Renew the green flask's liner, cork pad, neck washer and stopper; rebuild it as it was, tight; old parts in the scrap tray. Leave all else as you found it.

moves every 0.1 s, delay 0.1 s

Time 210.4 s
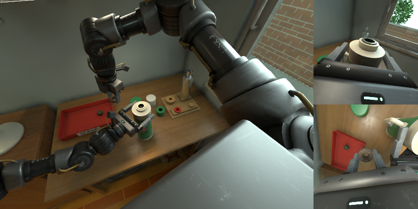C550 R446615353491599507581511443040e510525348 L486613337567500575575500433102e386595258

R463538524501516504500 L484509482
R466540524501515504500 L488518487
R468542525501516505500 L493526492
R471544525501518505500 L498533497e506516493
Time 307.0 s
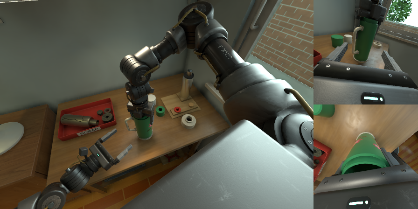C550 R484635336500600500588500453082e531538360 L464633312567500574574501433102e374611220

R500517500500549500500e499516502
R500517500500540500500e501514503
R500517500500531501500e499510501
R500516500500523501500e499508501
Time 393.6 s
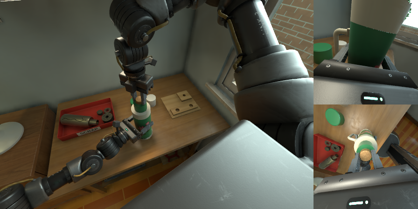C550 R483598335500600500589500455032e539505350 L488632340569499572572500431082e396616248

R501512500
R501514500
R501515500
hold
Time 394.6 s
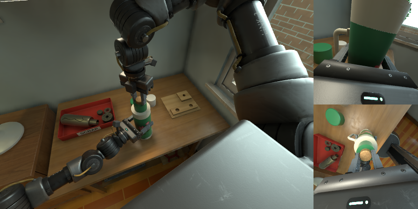C550 R483598335500600500589500455032e539505350 L488632340569499572572500431082e396616248

R500501500500500500500
hold
hold
hold
R500499500
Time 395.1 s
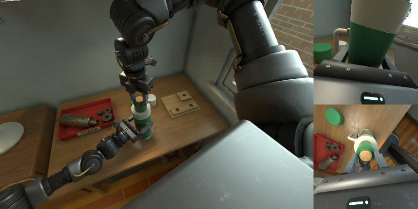C550 R483598335500600500589500455048e539505350 L488632340569499572572500431082e396616248

R500495500
R500490500
R500488500
R500489500
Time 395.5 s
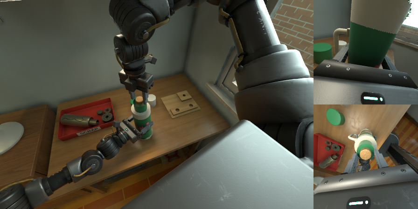C550 R483594335500600500589500455048e540504349 L488632340569499572572500431082e396616248

R500493500
hold
R500500500
R500500500500500500460
hold
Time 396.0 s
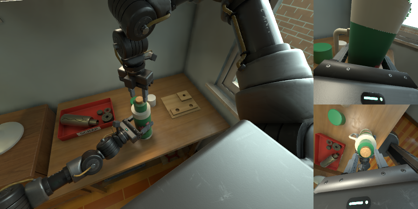C550 R483593335500600500589500455048e541503349 L488632340569499572572500431082e396616248

hold
hold
hold
hold
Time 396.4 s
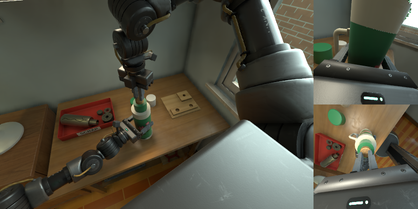C550 R483593335500600500589500455006e541503349 L488632340569499572572500431082e396616248

R500501500
R500505500
R500508499
R500510499
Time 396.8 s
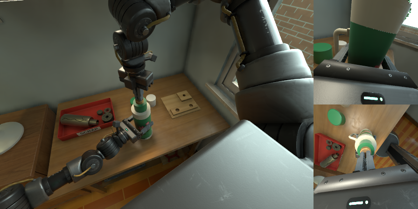C550 R483594335500600500589500455006e540503349 L488632340569499572572500431082e396616248

R500512500
R501516500
R501518500
R501518500
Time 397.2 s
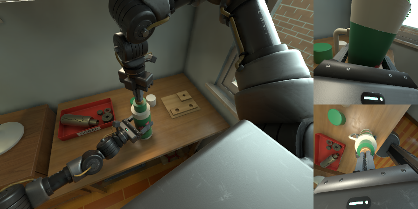C550 R483594336499600501589501455006e540504350 L488632341569499572572500431082e396616248

hold
R501518501
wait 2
R501512501
R501506501e499500500
R500501500
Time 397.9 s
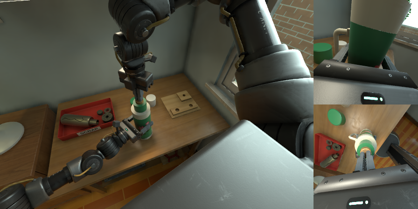C550 R483594335500600500589500455006e540503349 L488632340569499572572500431082e396616248

R500497500499500500540
R500496500500500500540
R500497500500500500540
R500499499500500500538
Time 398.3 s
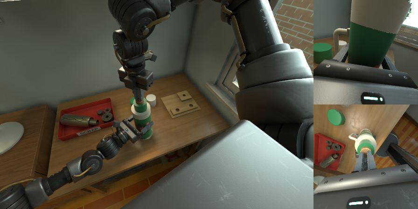C550 R483593335500600500589500455024e540502348 L488632340569499572572500431082e396616248

hold
hold
R500501500
R500505500
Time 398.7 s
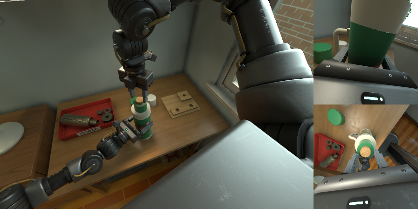C550 R483593335500600500589500455048e540503349 L488632340569499572572500431082e396616248

R500509500
R500511500
R500510500
R500506500
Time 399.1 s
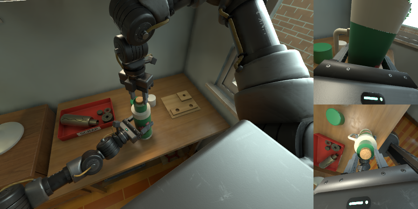C550 R483597335500600500589500455048e539505350 L488632340569499572572500431082e396616248

hold
hold
R500500500500500500460
R500500500500500500460
R500501500500500500460
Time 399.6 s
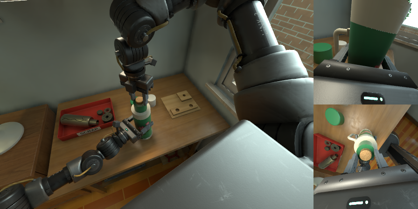C550 R483598335500600500589500455038e539505350 L488632340569499572572500431082e396616248

R500500500500500500467
hold
hold
hold
hold
R500499500
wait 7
R500500500
R500501500500500500516
hold
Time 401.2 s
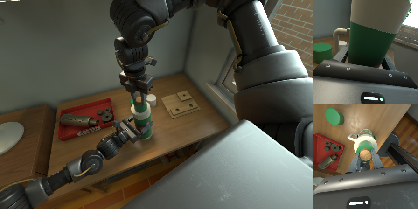C550 R483598335500600500589500455032e539506350 L488632340569499572572500431082e396616248

hold
hold
R500499499
R501493499
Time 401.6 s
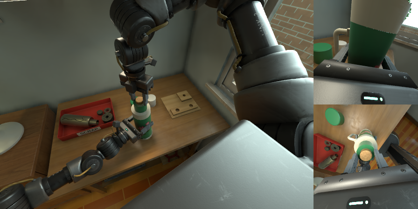C550 R483598335500600500589500455048e539506350 L488632340569499572572500431082e396616248

R501488500500500500534
R501490503
R503498506
R507508513
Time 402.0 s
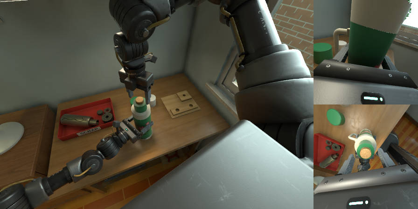C550 R484594336500600500589500455082e541504350 L488632340569499572572500431082e396616248

R510517520
R512527528e510517510
R512533533
R511535536
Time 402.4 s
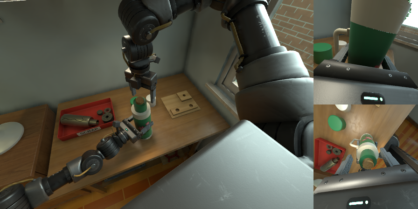C550 R488603345500600499589499455082e545511354 L488632340569499572572500431082e396616248

R511536538
R509537538
R507536538
R504536538
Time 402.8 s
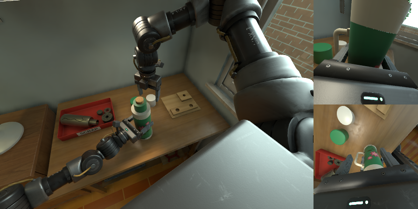C550 R492618361500600499589499455082e547523359 L488632340569499572572500431082e396616247

R503536539e498533509
R501536539
R499536539e491535506
R496534537e486534504
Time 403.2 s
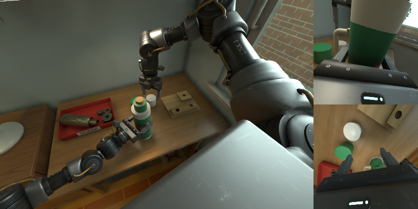C550 R493633377500600499589499455082e544536362 L488632340569499572572500431082e396616247

R495531532
R495524524
R496516514
R497508507
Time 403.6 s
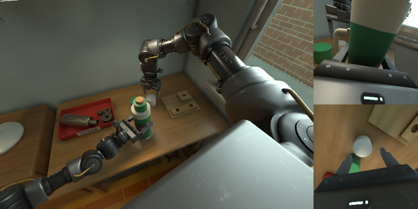C550 R492645389500600499589499455082e538546362 L488632340569499572572500431082e396616247

hold
hold
hold
hold
hold
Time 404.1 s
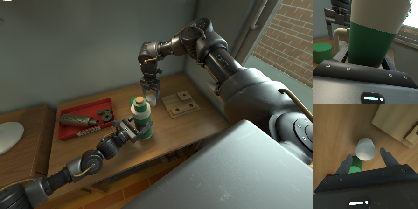C550 R491646390500600500589500455082e537547362 L488632340569499572572500431082e396616248

hold
R499506499
R499513499
R499519499
R500520500
R500517500
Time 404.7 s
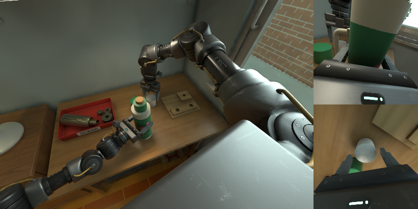C550 R491652390500600499589500455082e535552362 L488632340569499572572500431082e396616248

R500512500
R500506500
R500502500
hold
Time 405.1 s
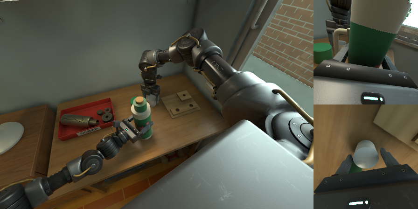C550 R491656390500600500589500455082e535554362 L488632340569499572572500431082e396616248

R500500500500500500476
hold
hold
hold
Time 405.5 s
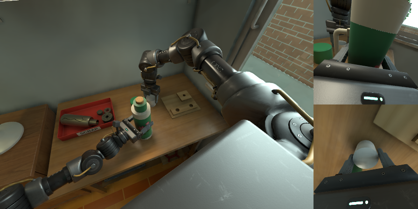C550 R491657390500600500589500455063e535554362 L488632340569499572572500431082e396616248

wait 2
R500498500500500500495
R500492499
R502485498
R509479494
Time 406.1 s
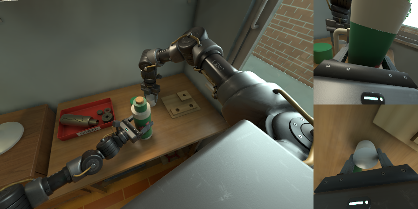C550 R491653390500600500589500455063e536552362 L488632340569499572572500431082e396616248

R516475488
R522468482
R524463477500500500500
R523459474e536469498
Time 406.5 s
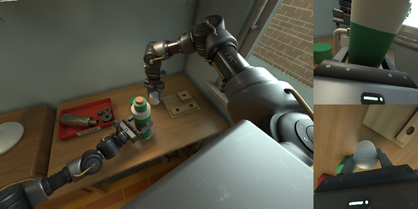C550 R499641383500600500589500455063e550542363 L488632340569499572572500431082e396616248

R521458472e533468495
R517457471e528469493
R513457471
R508456471
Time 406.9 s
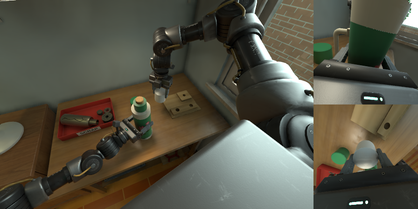C550 R507623372500600501589501455063e562529361 L488632340569499572572500431082e396615248

R505455469
R499455468e505465488
R494455468e498461486
R489456468e493462485
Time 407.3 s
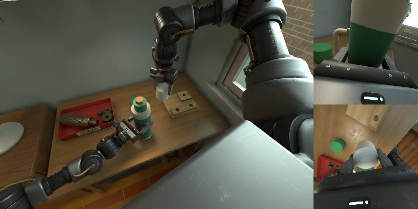C550 R507604359500600501589501455063e565516356 L488632340569499572572500431082e396616248

R484458469e488466486
R478461470e481462482
R472464470e476463481
R469470471e472472484
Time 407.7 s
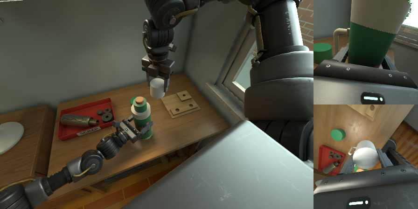C550 R499588346500600501589500455063e558501348 L488632340569499572572500431082e396616248

R467476474e470481488
R469486480e471489492
R475497486e475496495
R482507491
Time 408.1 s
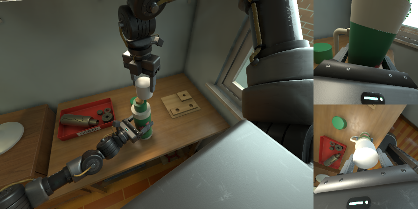C550 R487581337500600500589500455063e547495344 L488632340569499572572500431082e396616248

R489514494
R494516497
R498515499
R500510500
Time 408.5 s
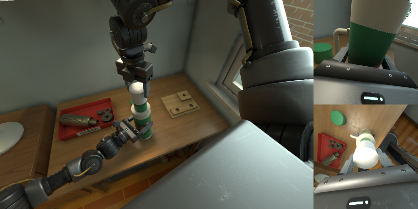C550 R483587335500600500589500455063e542498346 L488632340569499572572500431082e396615248

hold
hold
hold
hold
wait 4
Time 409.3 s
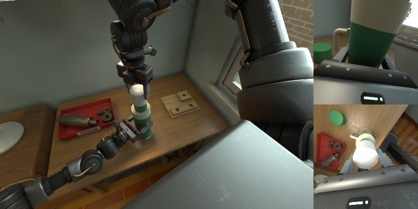C550 R483588335500600500589500455063e542499346 L488632340569499572572500431082e396615248

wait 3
R501500500
R501501500
R500503500
R500511500
R500519500
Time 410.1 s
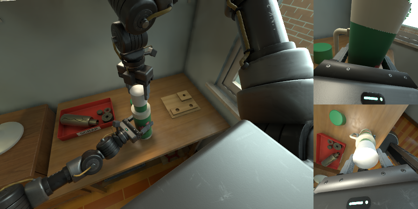C550 R484590335500600500589500455063e541500347 L488632340569499572572500431082e396616248

R500523500
R500522500
R500515500
R500509499
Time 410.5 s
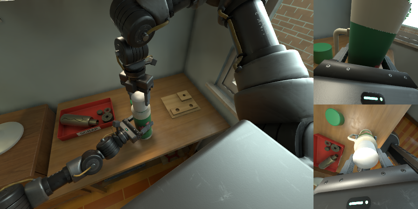C550 R484599335500600500589500455063e539506350 L488632340569499572572500431082e396615248

hold
R500501500
hold
hold
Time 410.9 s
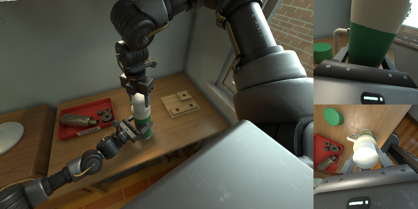C550 R483600335500600500589500455063e539507351 L488632340569499572572500431082e396616248

hold
hold
hold
R500501500500500500515
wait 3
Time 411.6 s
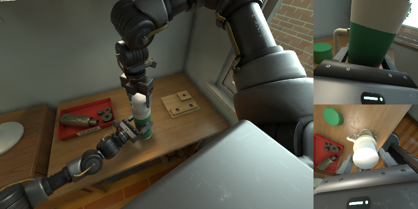C550 R484600335500600500589500455078e539507351 L488632340569499572572500431082e396616248

R500494500e502493497
R500485500e504487494
R500480500501500500514
R501482500
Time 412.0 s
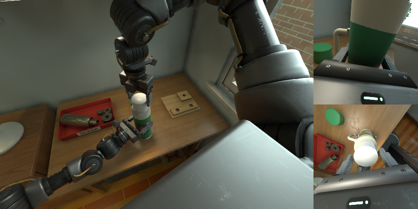C550 R484595335500600500589500455092e540503349 L488632340569499572572500431082e396616248

R502490504500500500500
R505500510
R507512519
R508523528
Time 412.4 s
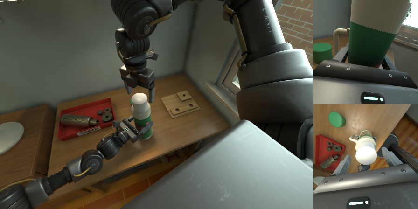C550 R485595339500600500589500455092e543503350 L488632340569499572572500431082e396616248

R507531535
R504536539
R499538540e495527512
R493539539e488527510
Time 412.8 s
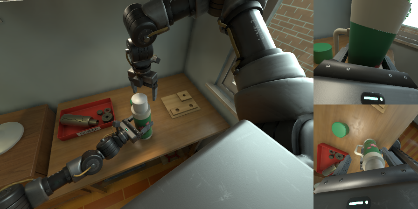C550 R487609355500600500589500455092e543514355 L488632340569499572572500431082e396616247

R487538538e482527508
R483539537
R478539536e473537506
R474538533e470538503
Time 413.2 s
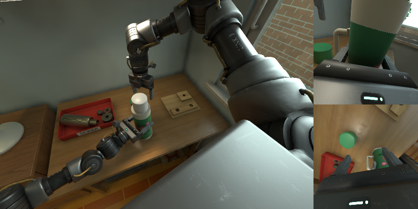C550 R480625371500600500589499455092e533528358 L488632340569499572572500431082e396616248

R473538529
R472536524
R476532517e471534495
R484524509e481528496
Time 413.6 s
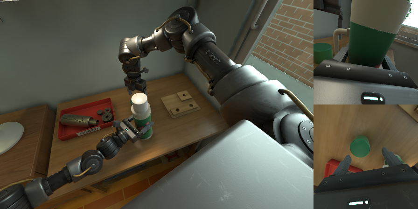C550 R470640381501600500589499455092e519542356 L488632340569499572572500431082e396616248

R492516504e491517499
hold
hold
hold
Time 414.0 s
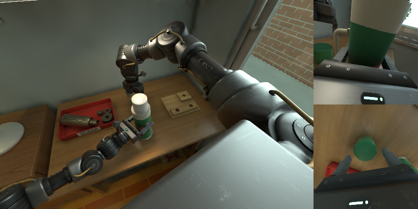C550 R468645382500600500589500455092e517547356 L488633340569499572572500431082e396616248

hold
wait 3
R500509501
R499519501
R499529500
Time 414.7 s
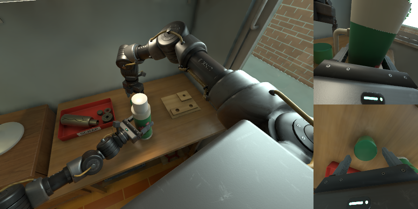C550 R467647382500600500589500455092e516550356 L488633340569499572572500431082e396616248

R500531501
R500526500
R500518500
R500509500
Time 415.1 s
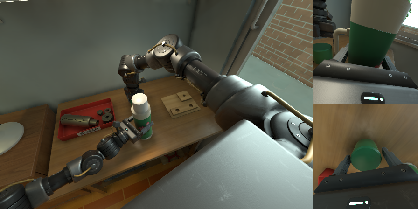C550 R467659382500600500589500455092e513558354 L488633340569499572572500431082e396616247

hold
hold
R500500499500500500460
R500500500500500500460
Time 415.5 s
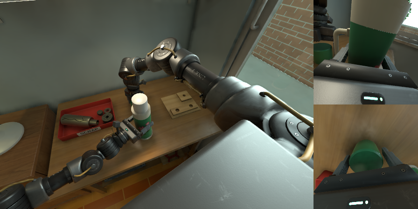C550 R467660382500600500589500455088e513559354 L488633340569499572572500431082e396616248

R500500500500500500460
R500500500500500500460
R500498499500500500490
R502490499500500500490
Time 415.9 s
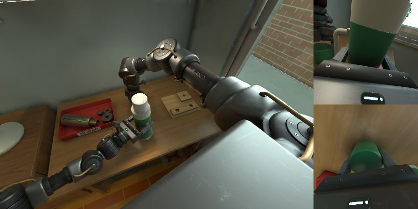C550 R467660382500600500589500455073e513559354 L488633340569499572572500431082e396616248

R505480498500500500490
R514469493
R523463487
R531459483
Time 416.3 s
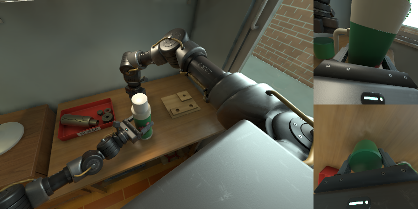C550 R473649379500600501589500455073e523549358 L488633340569499572572500431082e396616248

R534457480e545463509
R533457479e543465505
R532457478e540466501
R531455476
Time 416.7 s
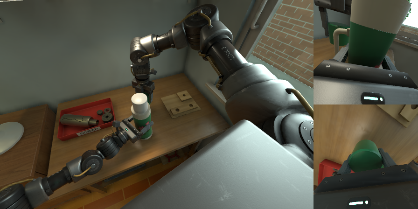C550 R486630371499600501589501455073e541534361 L488632340569499572572500431082e396616248

R529455475
R526454474
R523453473
R518452472e522462486
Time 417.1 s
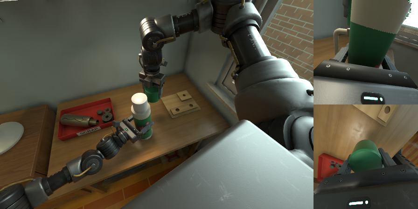C550 R497611361499600501589501455073e555522359 L488632340569499572572500431082e396616248

R513451471e516456482
R506451470e510458480
R499452469e503457477
R489456471e493460477
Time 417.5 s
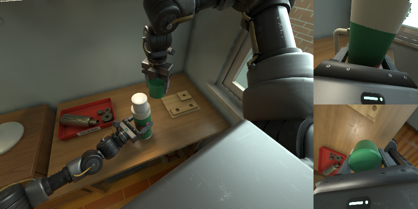C550 R501591348500600501589501455073e560504351 L488632340569499572572500431082e396615248

R480462472e485468481
R473474476e477480487
R471486481e473487491
R472499487
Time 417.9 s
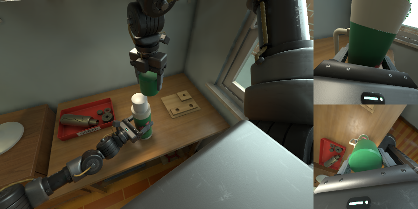C550 R491579338500600500589500455073e551494344 L488632340569499572572500431082e396616248

R476508491
R484515495
R492516497500500501500
R497511499
